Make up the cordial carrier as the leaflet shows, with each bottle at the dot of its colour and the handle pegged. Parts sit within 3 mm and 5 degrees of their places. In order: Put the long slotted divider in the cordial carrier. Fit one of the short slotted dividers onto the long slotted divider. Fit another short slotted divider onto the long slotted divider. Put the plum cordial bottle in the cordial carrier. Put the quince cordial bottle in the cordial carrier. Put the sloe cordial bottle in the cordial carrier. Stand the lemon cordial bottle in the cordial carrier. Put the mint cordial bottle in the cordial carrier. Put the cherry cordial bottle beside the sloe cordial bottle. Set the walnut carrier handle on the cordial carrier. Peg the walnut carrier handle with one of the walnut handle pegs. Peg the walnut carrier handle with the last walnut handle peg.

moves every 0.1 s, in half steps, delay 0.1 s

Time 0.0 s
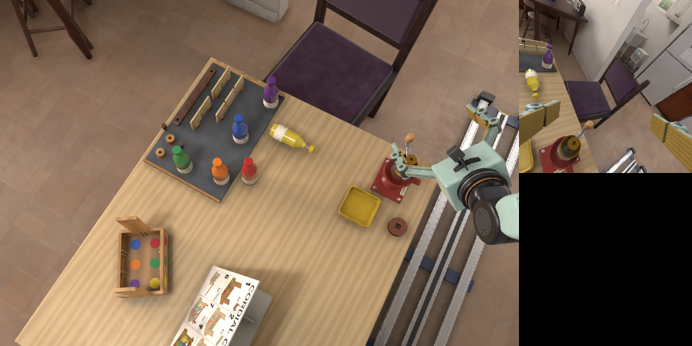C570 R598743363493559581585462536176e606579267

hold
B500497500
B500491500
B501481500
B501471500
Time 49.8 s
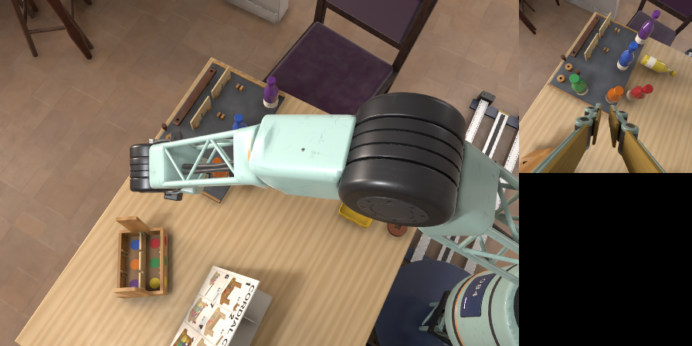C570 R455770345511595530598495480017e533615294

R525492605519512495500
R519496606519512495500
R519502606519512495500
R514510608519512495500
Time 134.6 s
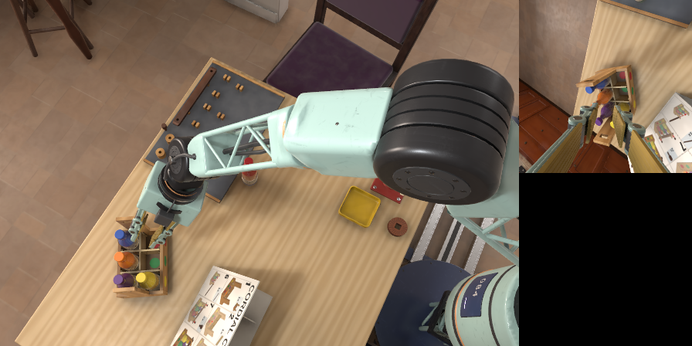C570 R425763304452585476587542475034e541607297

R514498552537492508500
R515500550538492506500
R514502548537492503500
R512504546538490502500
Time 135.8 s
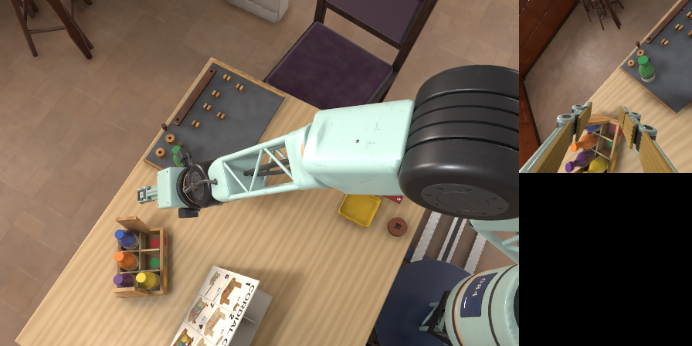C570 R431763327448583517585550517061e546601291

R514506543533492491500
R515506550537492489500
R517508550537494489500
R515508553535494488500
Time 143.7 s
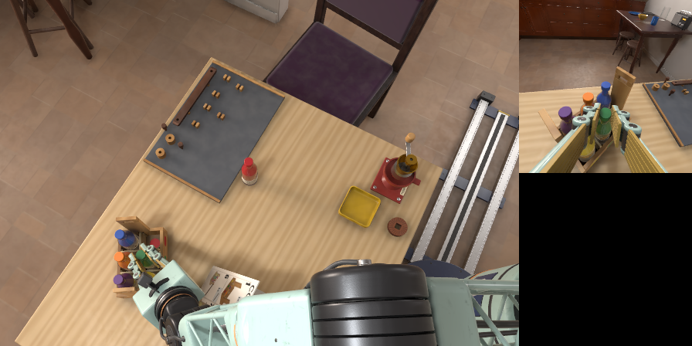C570 R419781292449568552572501570024e523622250

R500500500500500500510
hold
hold
hold
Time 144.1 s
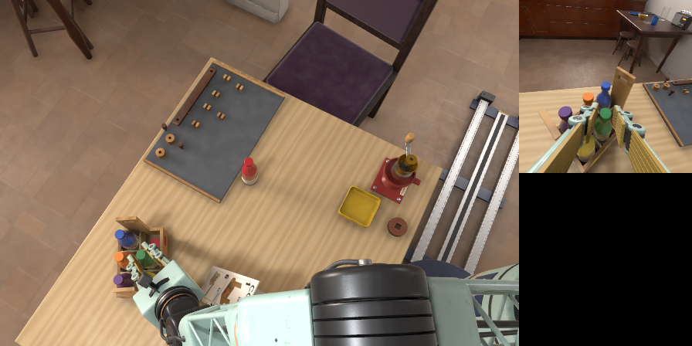C570 R419781292449568552572501570034e523622250

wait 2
R500484500
R500468500
R503454502
R508452507500502500500
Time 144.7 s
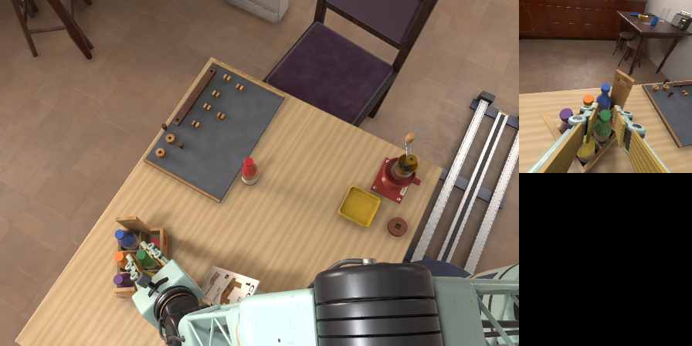C570 R419778292449568552572501570034e525620250

R526452522502504501500
R548454537502506501500
R567466553503506502500
R578476561504508500500
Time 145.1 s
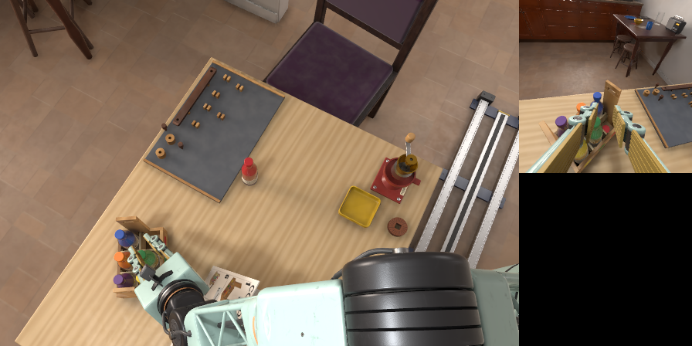C570 R425768296449567554573501568034e531611252

R584488567504510500500
R584494570506512501500
R585500568506512501500
R585502568506512501527
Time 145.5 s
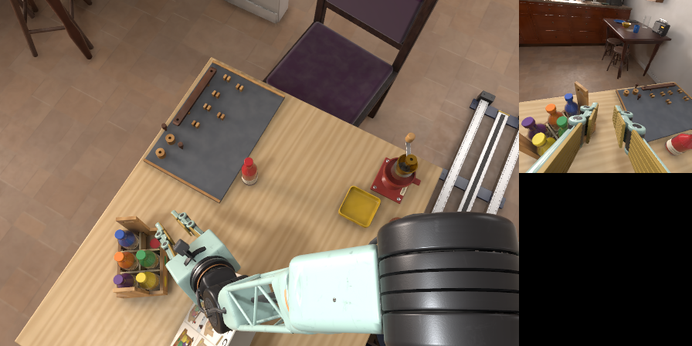C570 R442764310450565558576501564034e537604259

R587504569506512501500
R584512570506514501500
R584512570506514501500
R586512571506512501500
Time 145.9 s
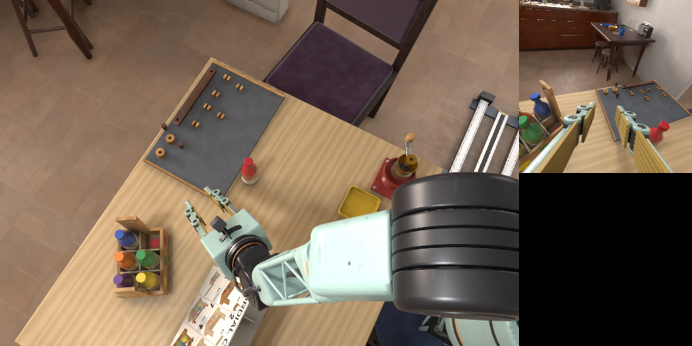C570 R460765325453562563581501559053e540602267

R584516570506512501500
R583518569506512501500
R576520568506510501500
R570522562504510500500
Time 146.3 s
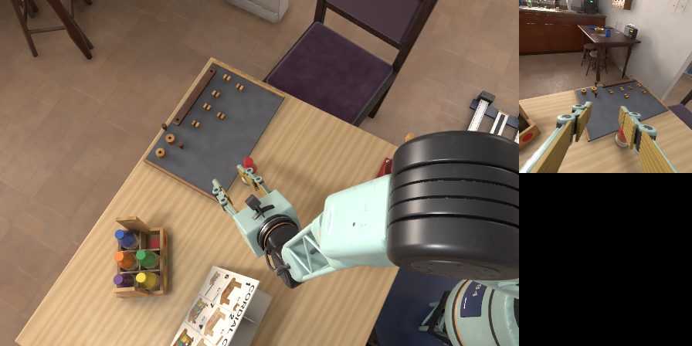C570 R478768339456558568585501553061e540603277

R551524548
R532518533503506499500
R516510516
hold
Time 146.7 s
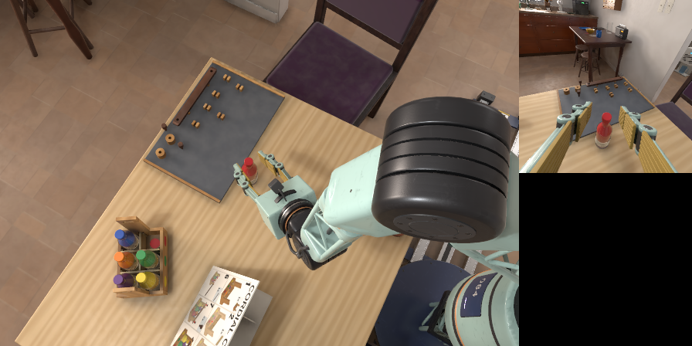C570 R490772350459557571587501550061e539606287

hold
hold
R497514505503502499480
R494526510
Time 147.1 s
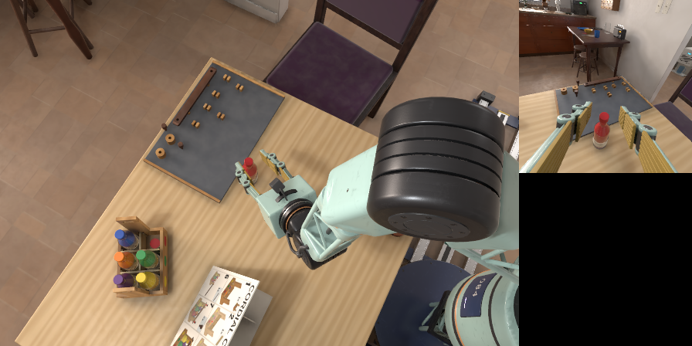C570 R490772351459557572587500549061e538607287

R489538515
R491536516
R491532516
R493524512
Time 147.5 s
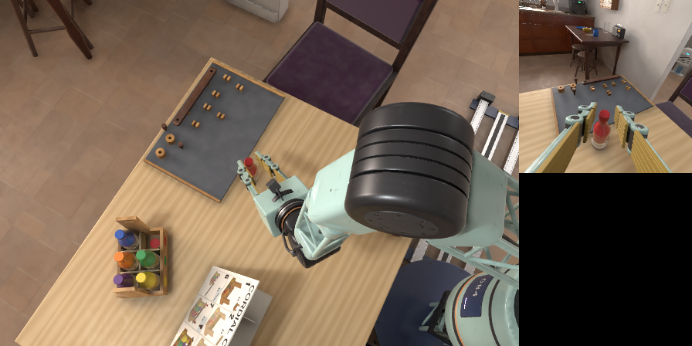C570 R488779354460556573588499548041e533614289

R496518507
R497514505
hold
hold
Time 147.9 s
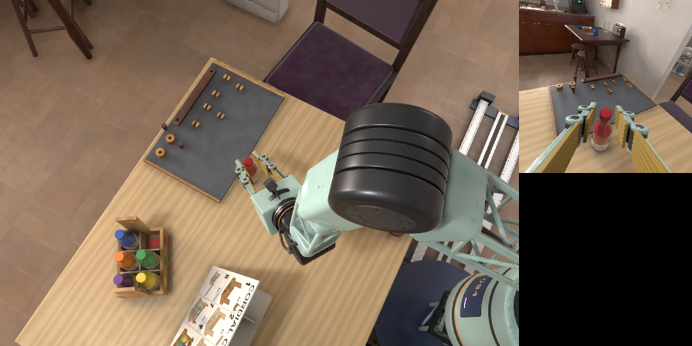C570 R487783356460556573588499548041e530619291

R500500500
R500500500500500500460
hold
R500500500
hold
